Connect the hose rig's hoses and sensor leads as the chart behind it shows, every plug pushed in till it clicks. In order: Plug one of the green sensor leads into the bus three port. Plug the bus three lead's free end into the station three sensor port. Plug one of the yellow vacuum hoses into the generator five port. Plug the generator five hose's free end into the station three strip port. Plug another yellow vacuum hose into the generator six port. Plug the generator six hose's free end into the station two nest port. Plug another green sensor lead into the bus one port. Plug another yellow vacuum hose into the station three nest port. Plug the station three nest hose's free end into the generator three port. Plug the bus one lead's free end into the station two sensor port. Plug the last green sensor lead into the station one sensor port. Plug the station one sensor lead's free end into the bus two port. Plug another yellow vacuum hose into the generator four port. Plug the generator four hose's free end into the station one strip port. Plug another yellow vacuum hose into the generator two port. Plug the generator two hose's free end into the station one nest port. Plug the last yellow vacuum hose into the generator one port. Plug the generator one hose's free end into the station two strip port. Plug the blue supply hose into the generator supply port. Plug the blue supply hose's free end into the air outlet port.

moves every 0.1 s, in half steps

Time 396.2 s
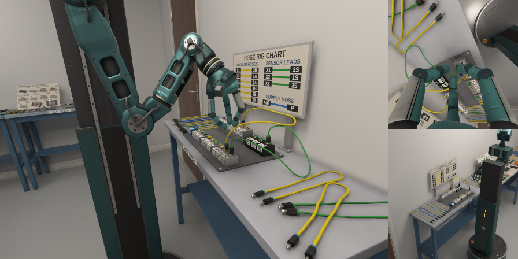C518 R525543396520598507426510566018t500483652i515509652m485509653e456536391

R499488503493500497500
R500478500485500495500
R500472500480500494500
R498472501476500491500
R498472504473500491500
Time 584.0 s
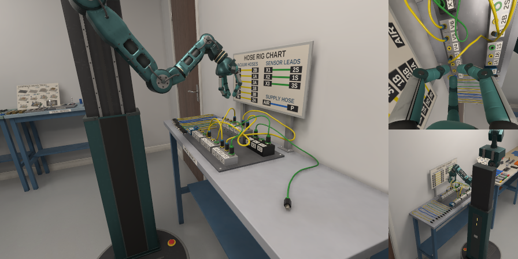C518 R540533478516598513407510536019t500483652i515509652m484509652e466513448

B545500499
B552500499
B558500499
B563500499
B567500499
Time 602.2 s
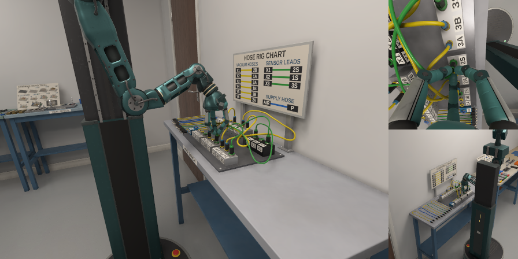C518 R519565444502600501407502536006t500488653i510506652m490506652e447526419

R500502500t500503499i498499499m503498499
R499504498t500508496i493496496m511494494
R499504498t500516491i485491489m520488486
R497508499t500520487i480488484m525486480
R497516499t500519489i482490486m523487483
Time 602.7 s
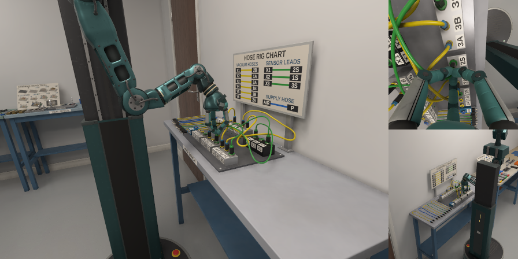C518 R519566444501600501407501536000t500491651i503502649m493504651e447526419

R499522498t500517490i484491487m522488484
R498528497i484491488
R497534495m521488485
R496538493t500518490i483490487m522487484
R495540492t500519488i481489485m524486482
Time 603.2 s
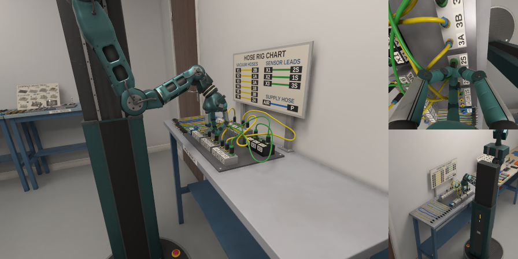C518 R519566445503600502407502536000t500491651i503502648m493504650e446526419

R494540490t500520488i480488484m525486481
Rt500521487i479488483m526485480
Rt500522486i478487481m528484478
Rt500523485i477487480
Rm529483477
Rt500524485i476486480
Rt500524484i476486478m530483475
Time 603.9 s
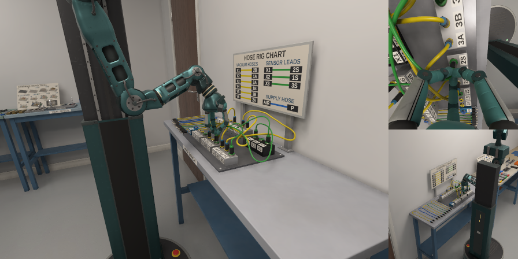C518 R519567445504600503407502536000t500491651i503502648m493504650e446527418

R496540486
R494540483i476486479m530483476
R494538483m530483475
R493534485i475486478
R492534484
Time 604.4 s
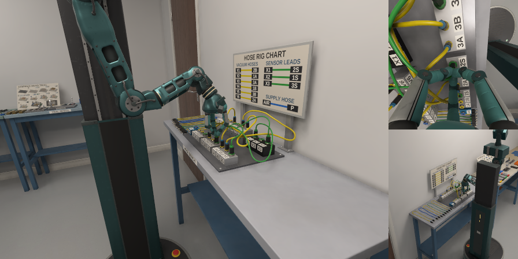C518 R519568444503600503407502536000t500491650i503502648m493504650e445527418

R491534482
hold
hold
R492534484
R495524489
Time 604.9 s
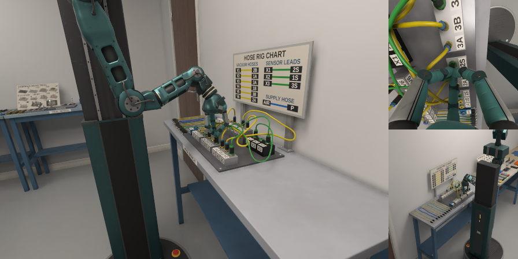C518 R519568444504600503407502536000t500491650i503502648m493504650e445527417

R502506499
R506498506t500522486i478487481m527484478
R506496506t500511494i490494493m515491490
R497490499t500497500i506503502m499501500
R491480494t500492501i512507504m493504502
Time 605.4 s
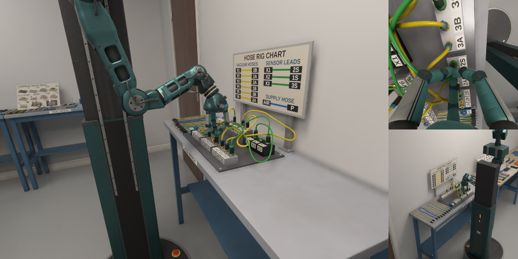C518 R519567444501600501407500536000t500490651i504502648m492505651e446527419

R486466490501500497500t500491502i513508505m492505502
R482456486504500495500t500493501i509505503
R479448482508500490500t500495501i503502501m497502501
R476440480510500486500t500499500m499500500
R473434479512500485500t500502500m501500500
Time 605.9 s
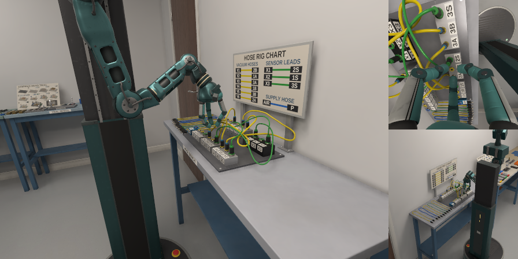C518 R514554440508599506407506536021t500480653i516509653m484509653e441528415

R473432479512500485500i499500500
R481446484508500490500
R491474494504500495500
R499496498
hold
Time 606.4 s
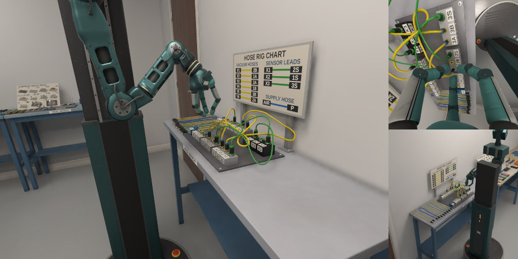C518 R510543437516598513408511537018t500483652i515509652m485509653e438528413

hold
hold
hold
B495500500
B487500500
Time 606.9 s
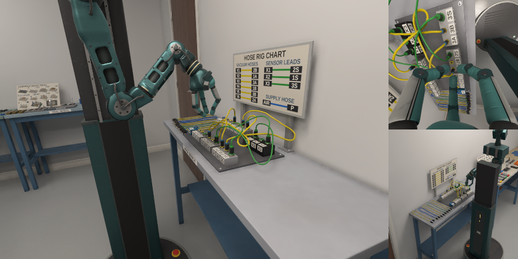C518 R510543437516598513408511537018t500483652i515509652m485509653e437528414

B477500500
B468500500
B459500500
B452500500
B445500500
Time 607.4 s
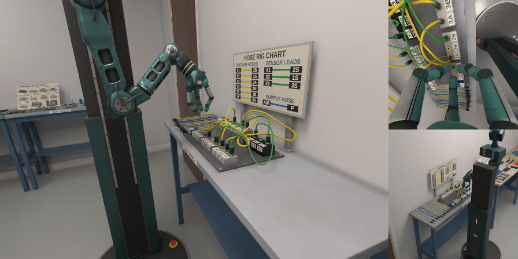C518 R504543455516598513408511537018t500483652i515509652m485509653e432528431

B440500500
B435500500
B432500501
B430500501
B429500501
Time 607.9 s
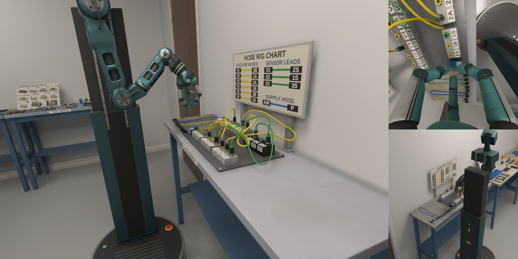C518 R493543488516598513408511537018t500483652i515509652m485509653e420528464

B430500500
B433500500
B437500500
B441500501
B447500501
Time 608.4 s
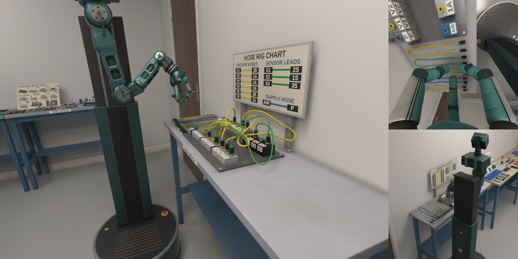C518 R482543522516598512408511537018t500483652i515509652m485509653e409528497

B454500500
B462500500
B470500500
B479500500
B489500500
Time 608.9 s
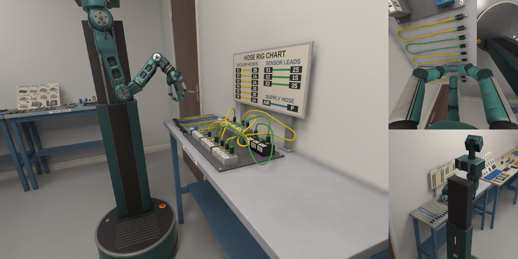C518 R476543539516598512408511536018t500483652i515509652m485509653e403528515

hold
hold
hold
hold
hold
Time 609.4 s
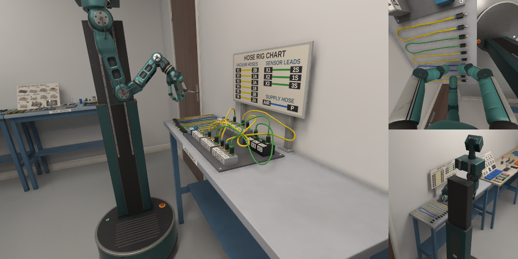C518 R476543540516598513407510537018t500483652i515509652m485509653e403528516

hold
hold
hold
hold
R508512495497504507500
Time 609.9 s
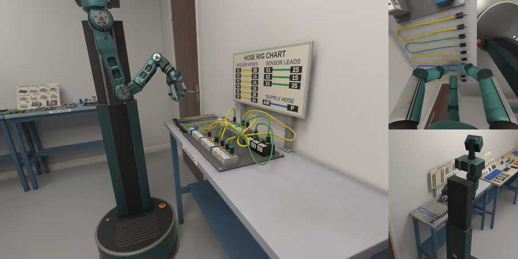C518 R475543540516598513408511537018t500483652i515509652m485509653e403528516

R516524495492506514500
R522530493488510522500
R524532492487512525500
R525532491485512526500
R524532490483514529500
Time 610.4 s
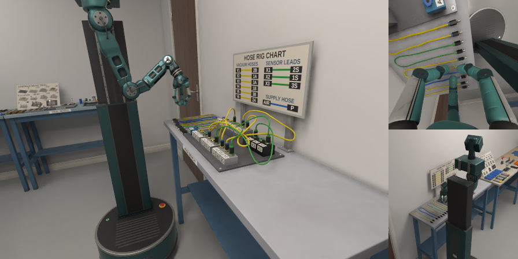C518 R480551538498600502410497544018t500483652i515509652m485509653e414526521

R522532491483514529500
R521532492483514529500
R519532493483514529500
R521532492485514528500
R521536492484512527500
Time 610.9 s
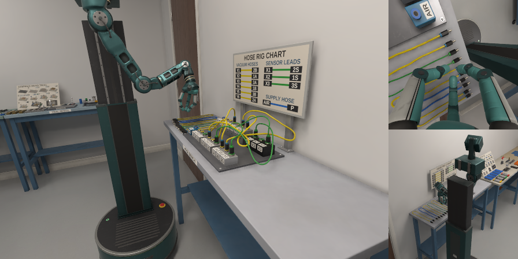C518 R485560535469594489420481557018t500483652i515509652m485509653e430519527

R519538493484512527500
R516536495485512526500
R511536495489510521500
R508540497491508513500
R503538498495504508500
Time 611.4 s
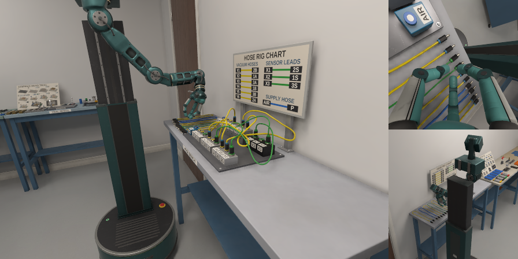C518 R489570534449584482432472568018t500483652i515509652m485509653e445508532

R499524498498502504500
hold
hold
hold
R489516497
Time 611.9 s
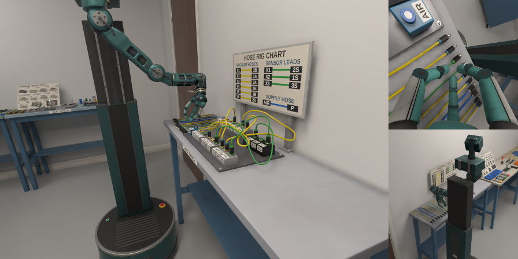C518 R488573533447583482433472568018t500483652i515509652m485509653e447506532

R479532497
R471540495500498500500
R471542495
R477540498
R487536499
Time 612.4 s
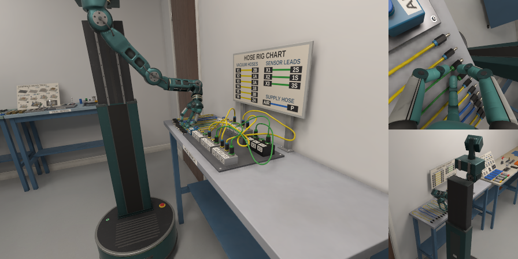C518 R482583532447583481432472568018t500483652i515509652m485509653e442510531

R494528499
R498522501
R496522500502500499500t500502502m503498501
Rt500501502
Rt500501502i499500500m502499501
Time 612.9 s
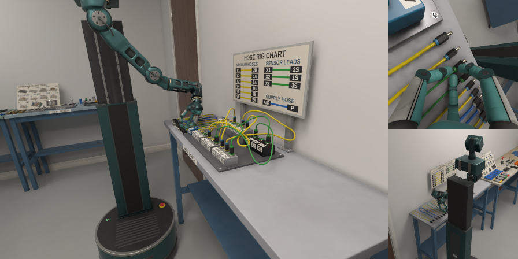C518 R482585532448583481432473568012t500489651i517510653m490506652e444509532

Rt500502502m503498501
Ri499500500
Rt500497501m503498501
Rt500502499i494497498m504498498
Rt500505498i491495496m507496496
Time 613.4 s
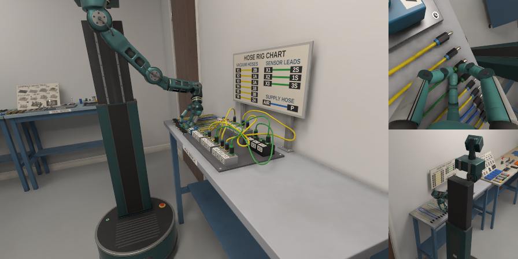C518 R482585532448583481432473568009t500491651i518510653m492505652e443509532

R492514498
R493506500
R493496500
R493486500
R494476499
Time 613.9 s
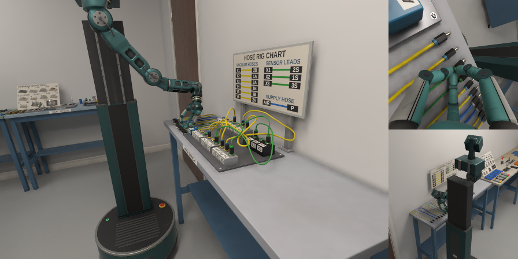C518 R482584532448583481432472568004t500491652i512507650m492505653e441511531

R497466499
R500460500
R500456500
R500464500
R500480500
